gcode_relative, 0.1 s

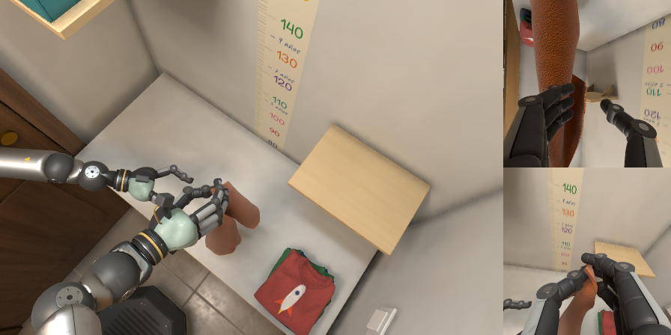R 661 -126 565, 94 -6 -34, 4 -96 29, 0, tips 0 -4 142, 23 1 144, 0 13 147, -23 2 143. L 653 5 326, 53 -78 -32, 83 56 2, 40, tips 0 30 145, 23 -28 147, 0 -28 147, -23 -28 147. Base. Camera 560 -288 1176, 28 21 -94, 62 -79 1

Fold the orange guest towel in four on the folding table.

T1 G91 G1 X0.2 Y-0.3 Z-0.1
T2 G91 G1 X5.7 Y-9.0 Z5.8 A-0.6 B-0.1 C-1.6 S39.4
